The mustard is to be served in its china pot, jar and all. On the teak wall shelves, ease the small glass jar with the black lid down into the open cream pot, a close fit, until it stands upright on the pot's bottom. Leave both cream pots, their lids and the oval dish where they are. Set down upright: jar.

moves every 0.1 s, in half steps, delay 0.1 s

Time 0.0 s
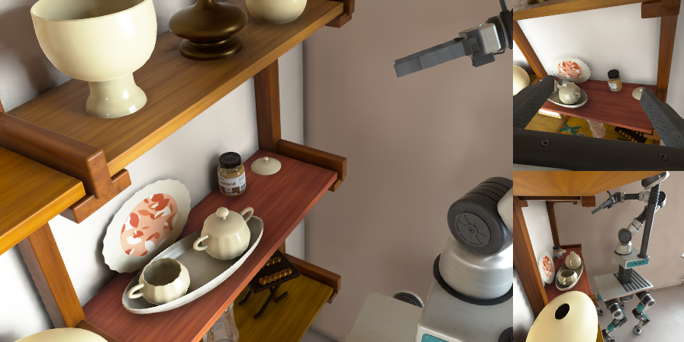C537 R559614481407536509522535591128e638596388

hold
R493502505502500498500
R480504513503500495492
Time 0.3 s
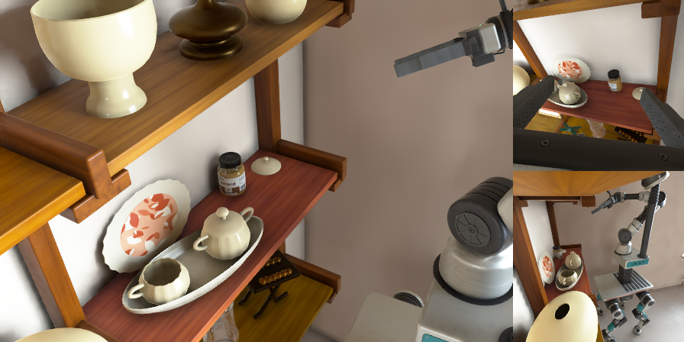C537 R559614481407536509522535591128e638596388

R456510527505500493500
R434518542506500489493
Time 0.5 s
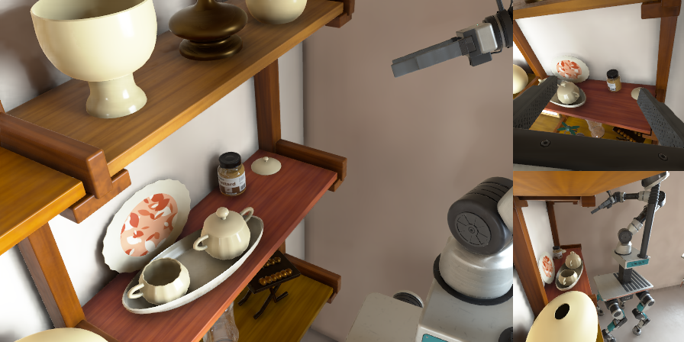C537 R558614481408537509523534591120e638596388

R411528554510500484500
R396536562513500482492
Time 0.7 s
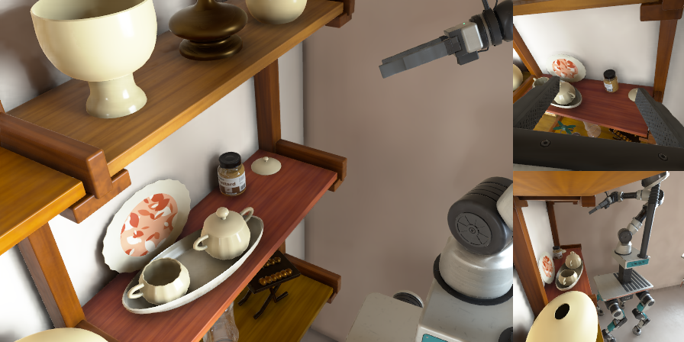C537 R552616485409540510524531592113e636593391

R388548564515500481500
R386560562515500481493
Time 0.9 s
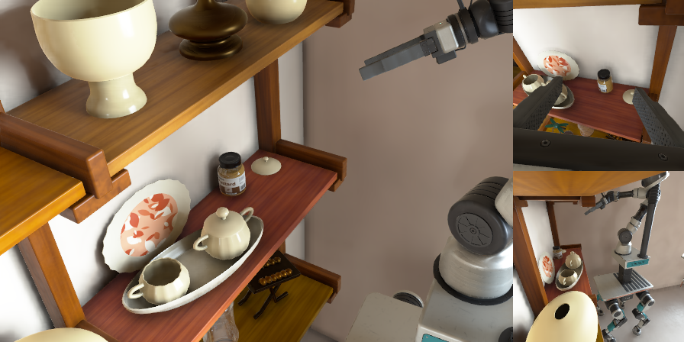C537 R543619491411545511525526593105e633589397

R391574553515500481500
R397590540515500479493e459466573
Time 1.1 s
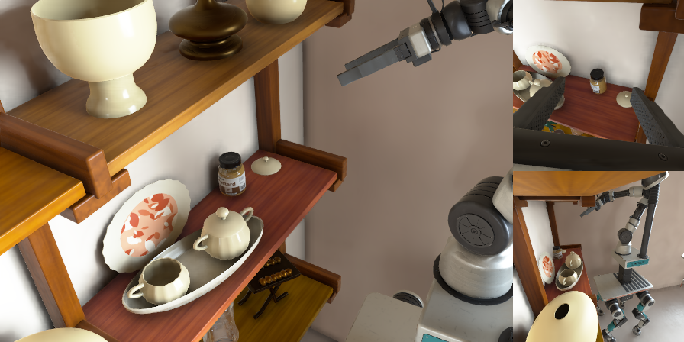C537 R534624496414549513526521594098e629585403

R404602523515500479500e466474566
R410612508515500479493
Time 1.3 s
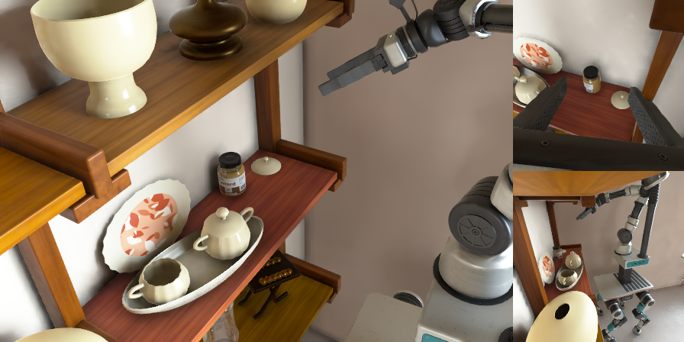C537 R525632499417554515527516595091e624581409

R410614495515500479500
R409612490515500479500
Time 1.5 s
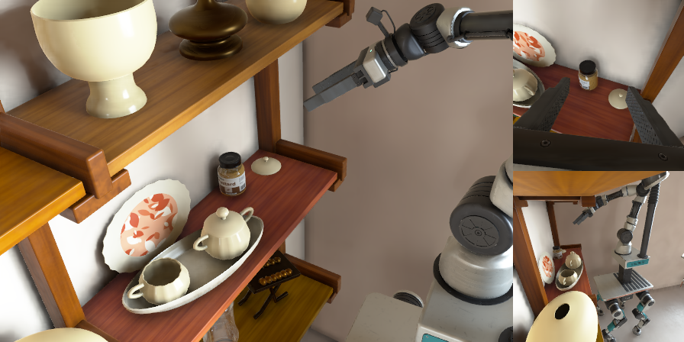C537 R518641499420558517527510596084e622579414

R403604488513500482500
R393594490510500486500
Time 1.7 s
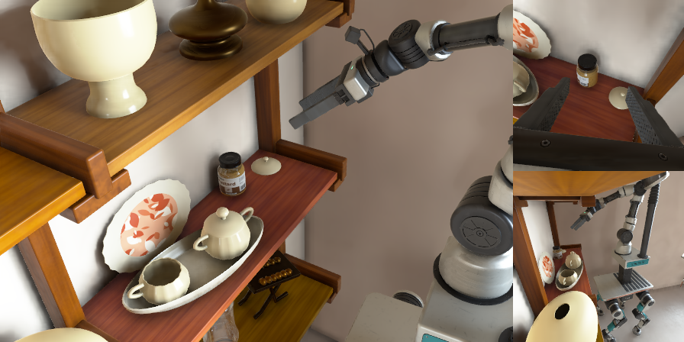C537 R510650499423561519528505596084e617577418

R384584493
R376574499504500497497
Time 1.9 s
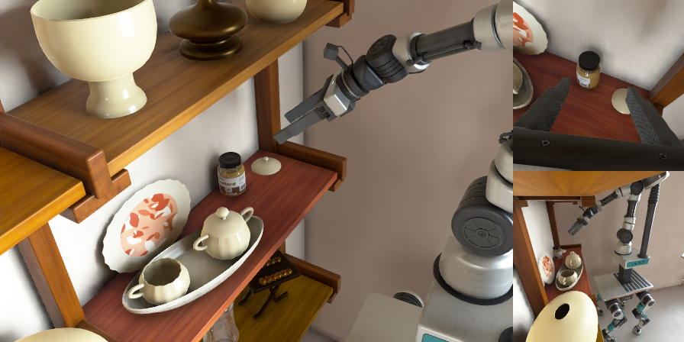C537 R501657498426564520527501596084e611576423

R380564506502500500497
R388554511
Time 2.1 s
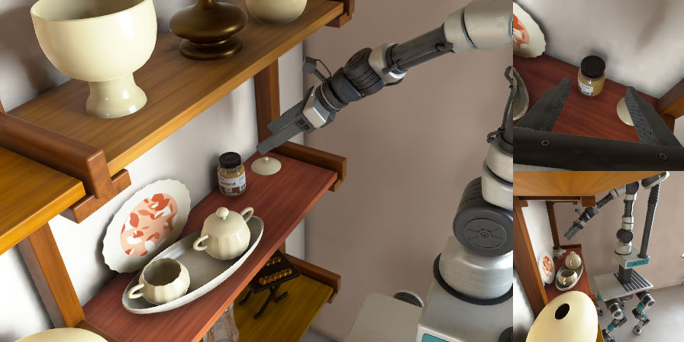C537 R491663498426564521527500596081e602575429

R409542512
R431530511
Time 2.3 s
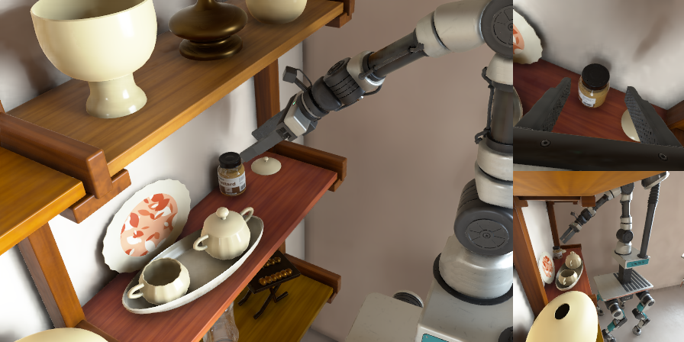C537 R482668499427565521527500596081e593575434

R457518509
R477508506
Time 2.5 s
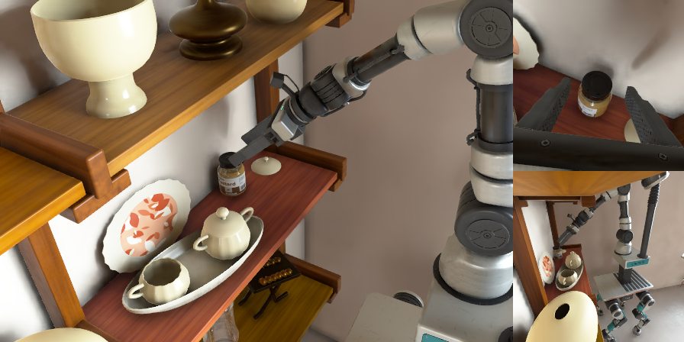C537 R477670499426564521527500596081e586575437

hold
hold
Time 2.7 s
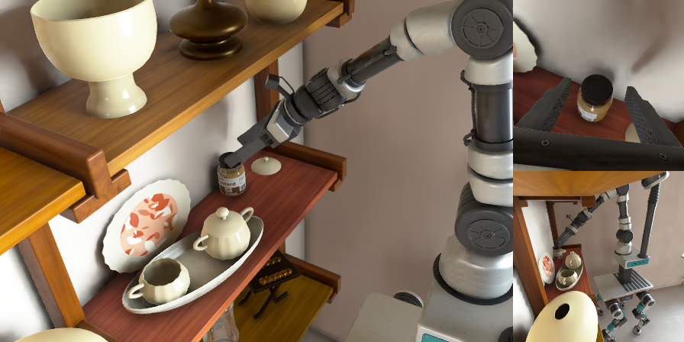C537 R475671500426564521527500596081e583576438

R500500500
hold
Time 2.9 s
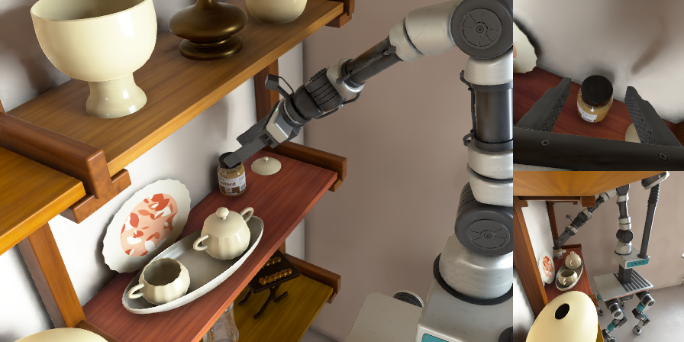C537 R475671500426564521527500596081e583576438

R500502500
R496510501
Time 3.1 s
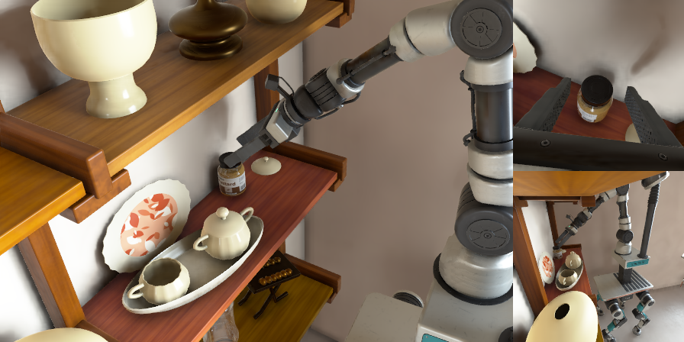C537 R475671500426564521527500596081e583576438

R492520501
R486530502
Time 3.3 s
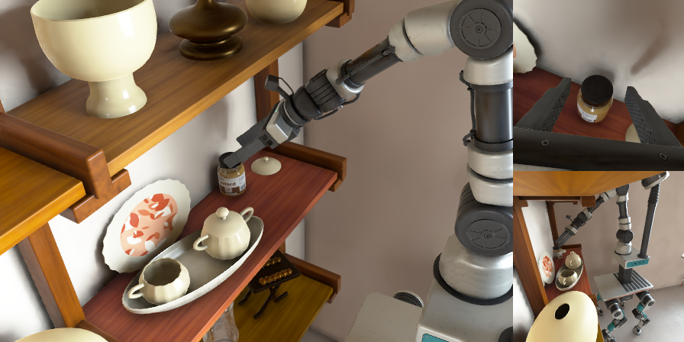C537 R474672500426564521527500596081e582576438

R484534504500502500500
R486530504
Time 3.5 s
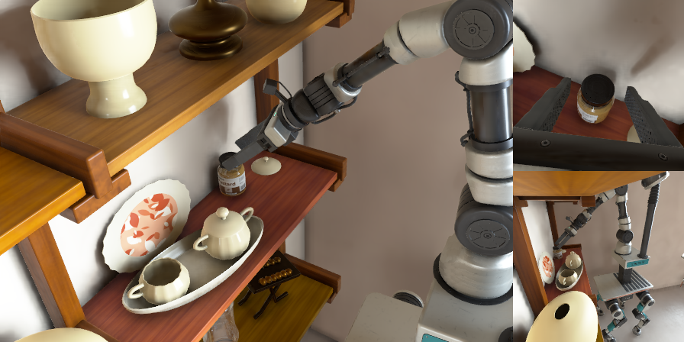C537 R473674500426564521527500596081e580576439

R490524503
hold
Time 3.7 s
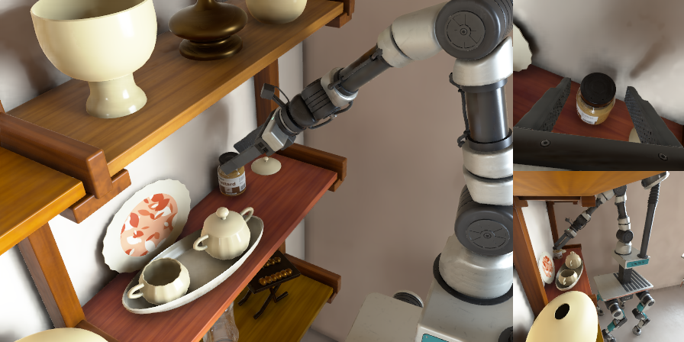C537 R472677500426564522528500596081e578577440

hold
hold
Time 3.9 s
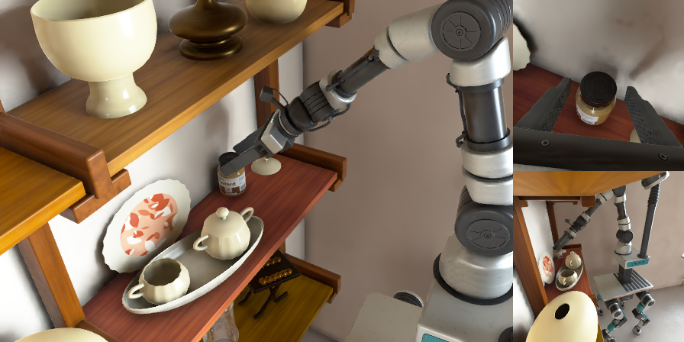C537 R472678501426564522528500596081e576577440

R500500500500500500493
hold
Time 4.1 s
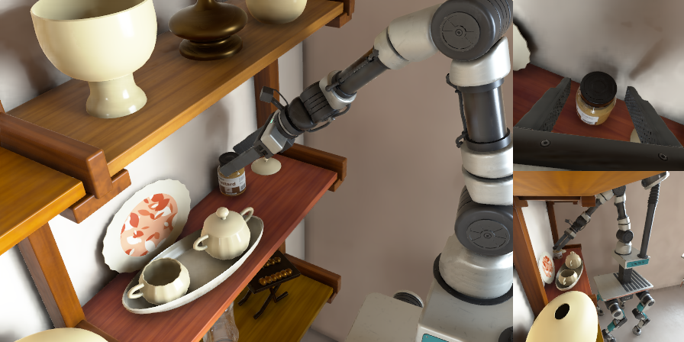C537 R472678501426564522528500596081e576577440

R500500500500500500493
hold
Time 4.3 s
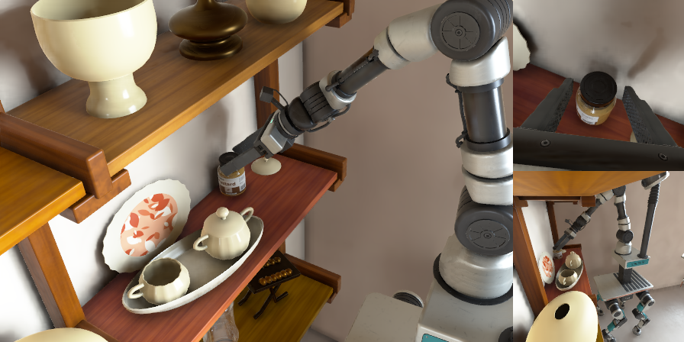C537 R472678501426564522528500596074e576577440

R500500500500500500493
hold
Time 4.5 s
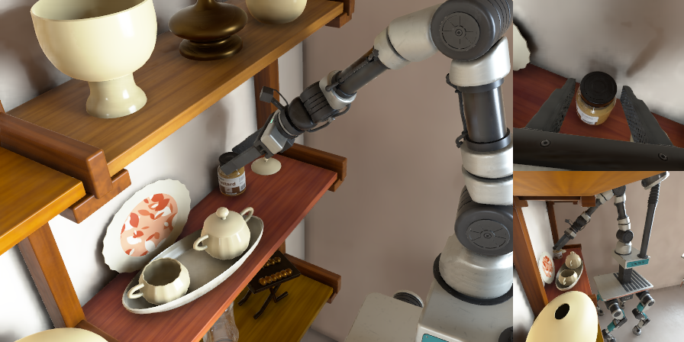C537 R472678501426564522528500596061e576577440

R500500500500500500493
hold
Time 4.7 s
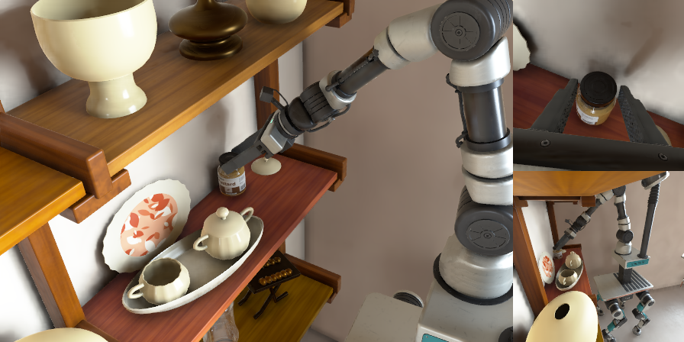C537 R472678500426564522528500596054e576577440

R500500500500500500493
hold
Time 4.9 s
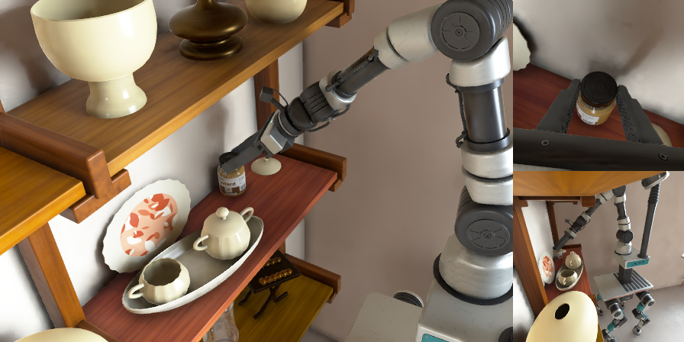C537 R472678500426564522528500596054e576577440

hold
hold
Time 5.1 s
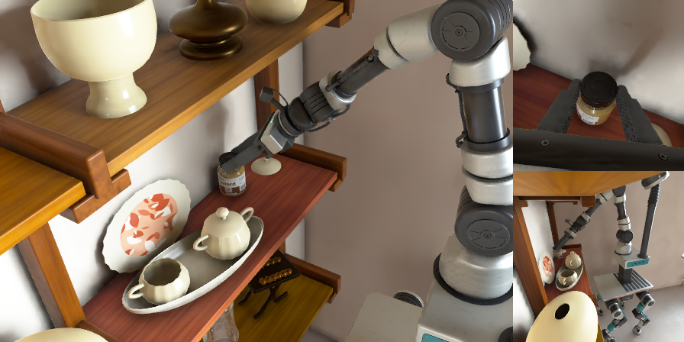C537 R472678500426564522528500596054e576577440

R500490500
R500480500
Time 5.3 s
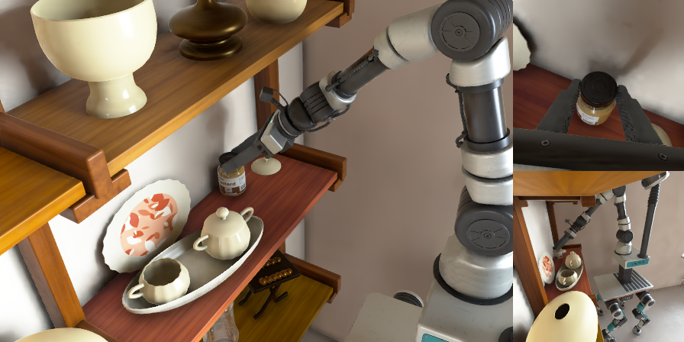C537 R472678500426564522528500596054e576577440

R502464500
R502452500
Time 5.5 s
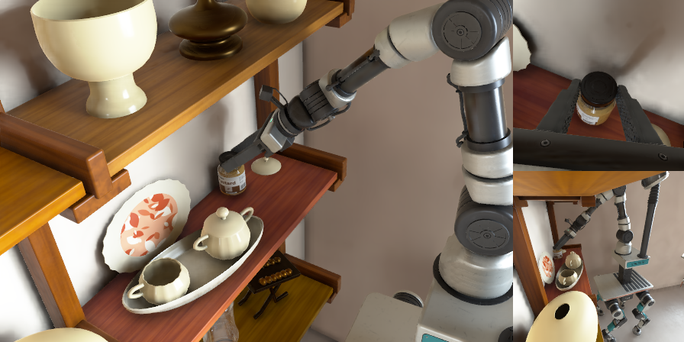C537 R472677500427565522528500596054e577577440

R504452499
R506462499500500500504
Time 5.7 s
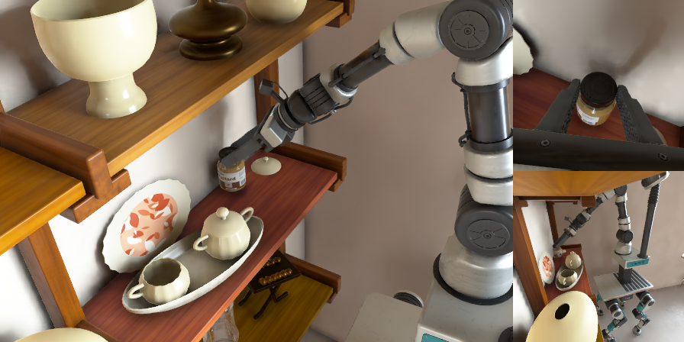C537 R472673500426564522528500596054e579577439

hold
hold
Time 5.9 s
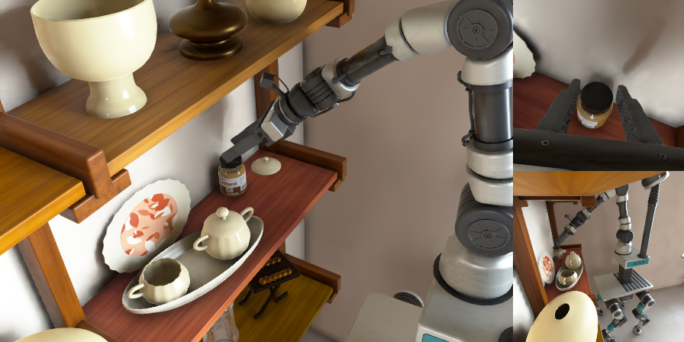C537 R472670500426564522528500596054e581576438

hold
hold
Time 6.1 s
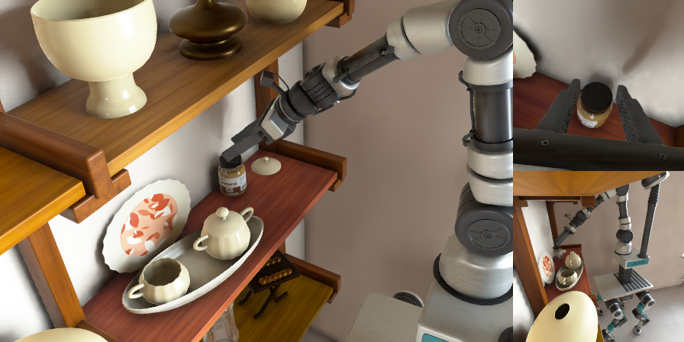C537 R473669500427564522528500596054e582576438

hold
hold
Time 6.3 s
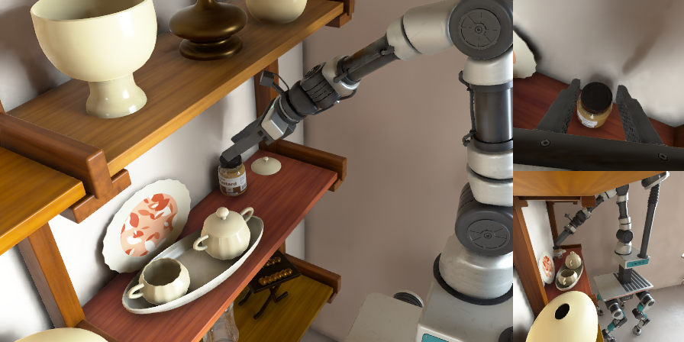C537 R473669500427564522528500596054e582576438

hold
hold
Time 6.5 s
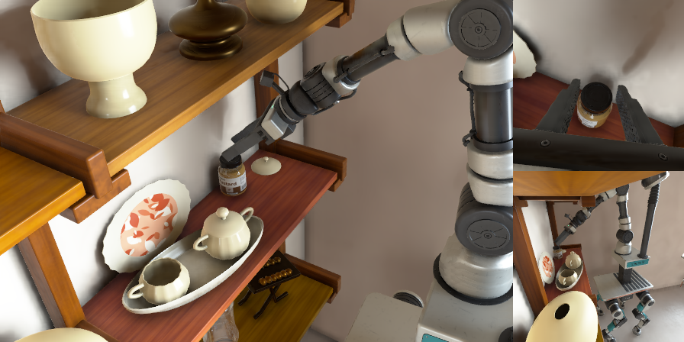C537 R473669500427564522528500596049e582576438

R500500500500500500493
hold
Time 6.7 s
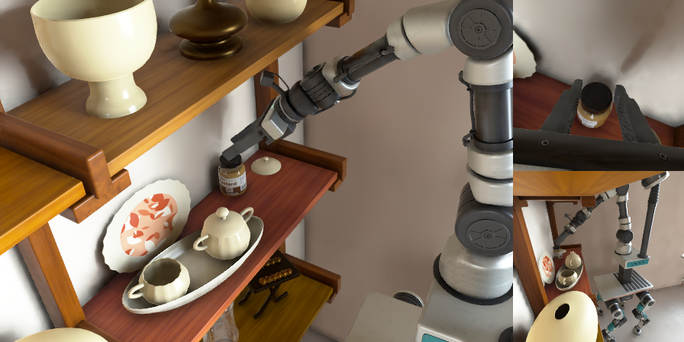C537 R473669500427564522528500596047e582576438

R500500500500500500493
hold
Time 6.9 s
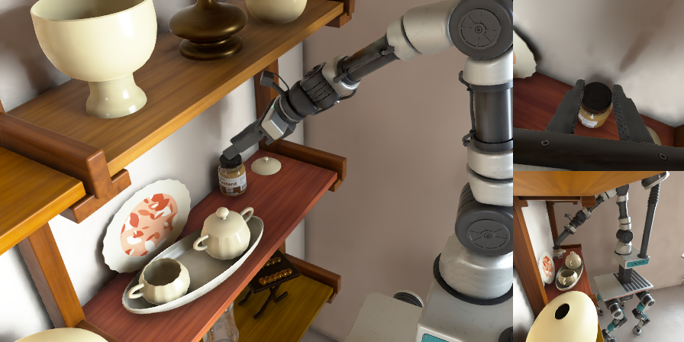C537 R473669500427564522528500596041e582576438

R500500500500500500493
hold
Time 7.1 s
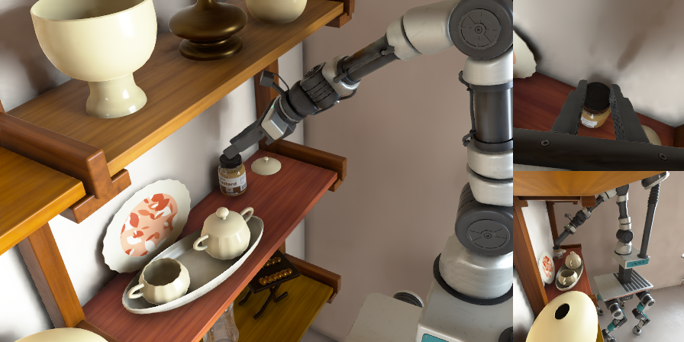C537 R473669500427564522528500596028e582576438

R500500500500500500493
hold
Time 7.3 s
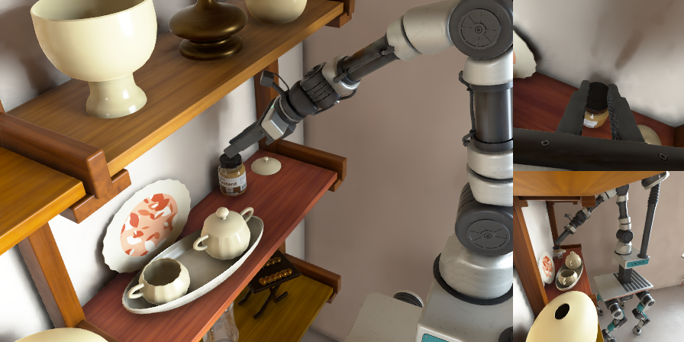C537 R473669500427564522528500596021e582576438

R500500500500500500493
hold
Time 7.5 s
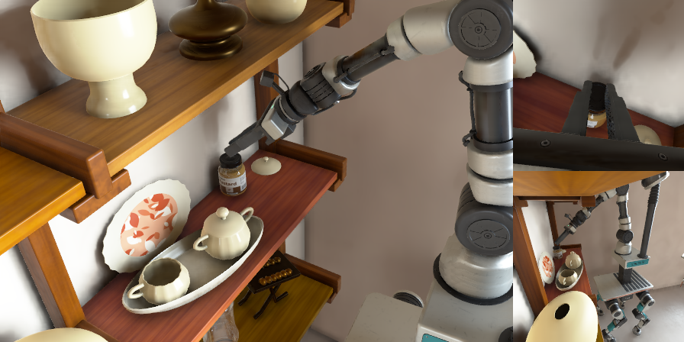C537 R473669500427564522528500596014e582576438

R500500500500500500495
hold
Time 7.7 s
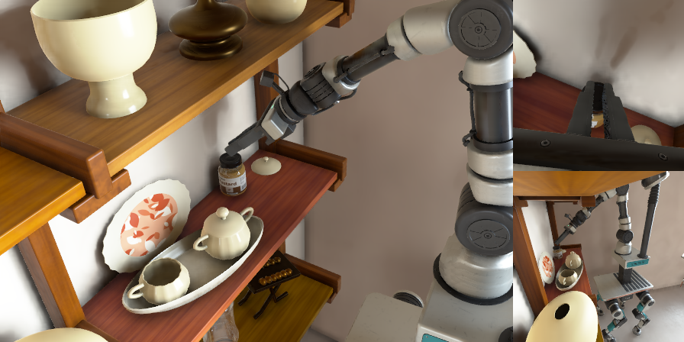C537 R473669500427564522528500596007e582576438

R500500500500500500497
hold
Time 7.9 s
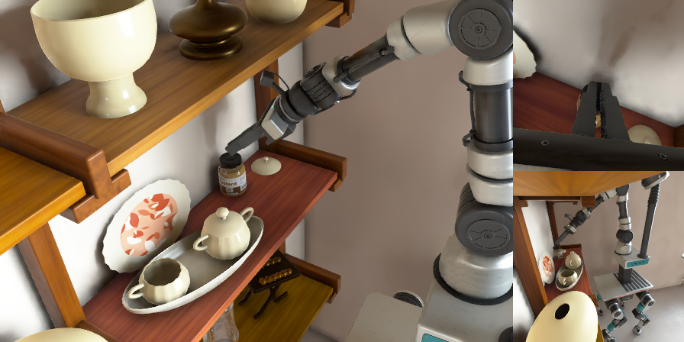C537 R473669500427564522528500596000e582576438

R500500500500500500540
R500500500500500500540
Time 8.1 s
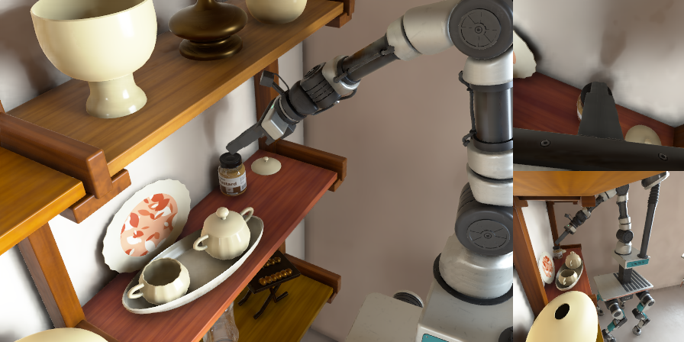C537 R473669500427564522528500596000e582576438

R500500500500500500540
R500500500500500500540
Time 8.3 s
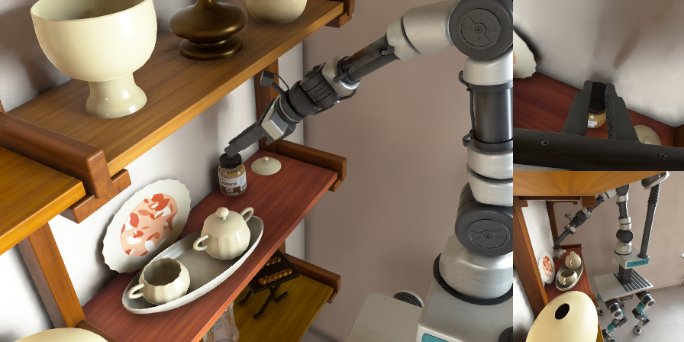C537 R473669500427564522528500596020e582576438

R500500500500500500540
R500500500500500500523
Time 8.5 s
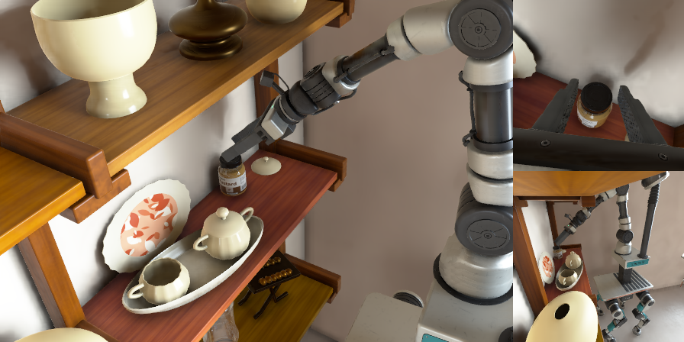C537 R473669500427564522528500596070e582576438

hold
hold
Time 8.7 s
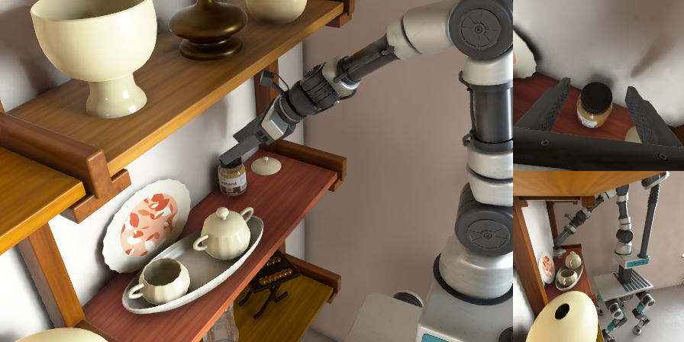C537 R473669500427564522528500596083e582576438

R498510500
R498522500
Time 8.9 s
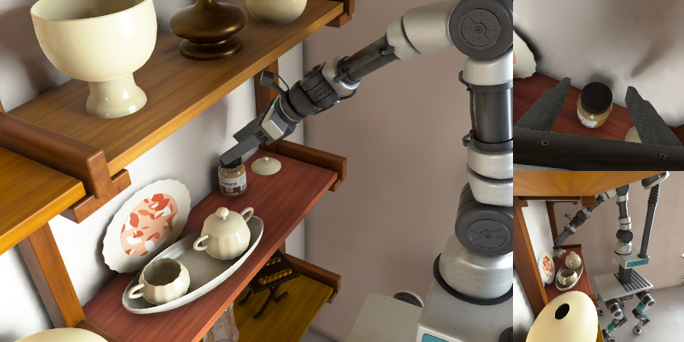C537 R473669500427564522528500596083e582576438

R496536501
R496542501500498500500
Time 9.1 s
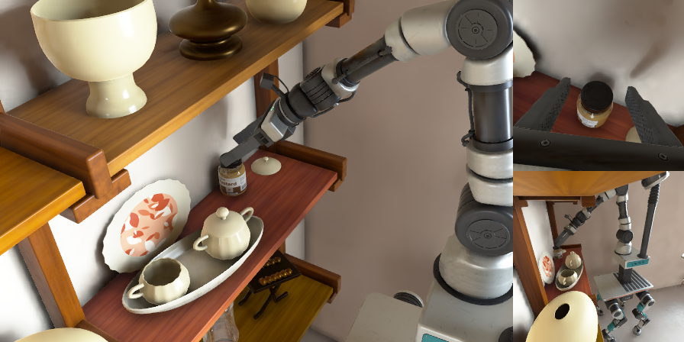C537 R472671500427564522528500596083e581576438

R498540500
R498532500
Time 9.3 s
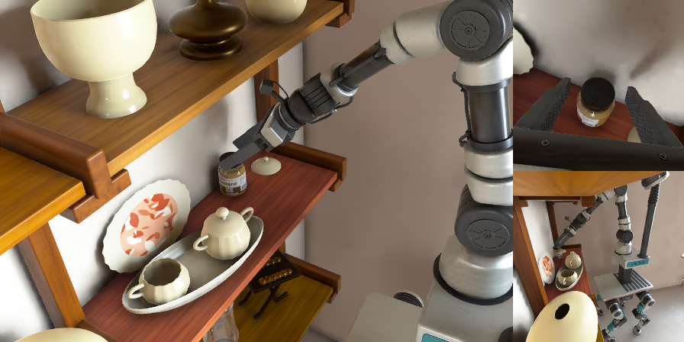C537 R472675500427564521528500596083e579577439

hold
hold
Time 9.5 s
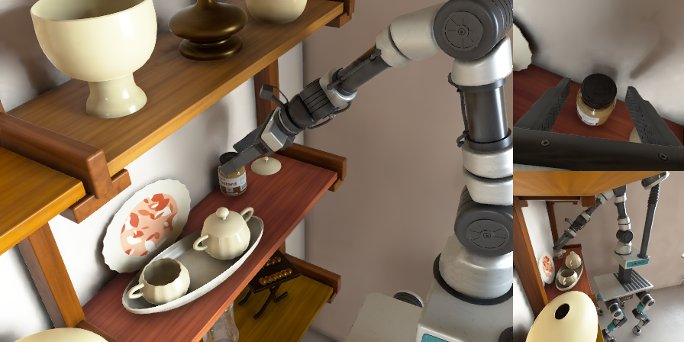C537 R472677500426564521527500596083e577577440

hold
R500500500500500500493
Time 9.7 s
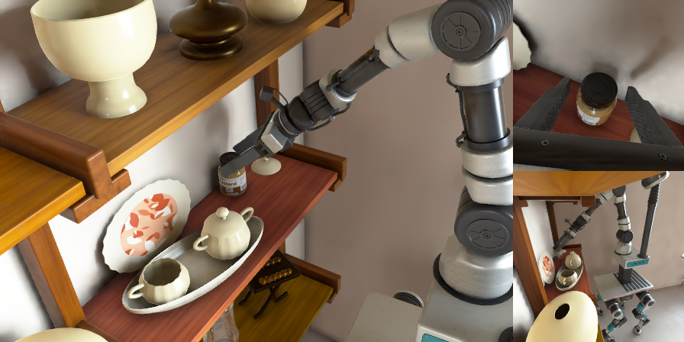C537 R472678500426564521527500596083e576577441

hold
hold
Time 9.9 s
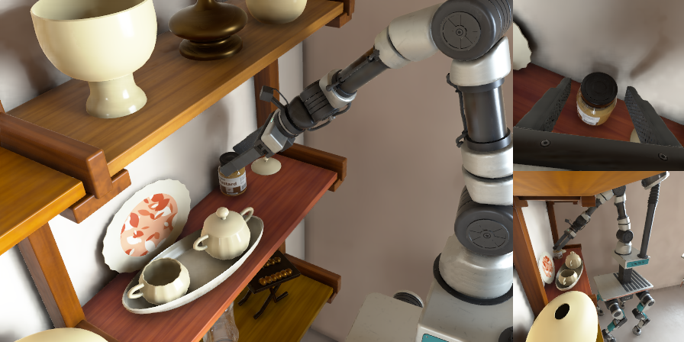C537 R472678500426564521527500596076e576577441

R500500500500500500493
hold
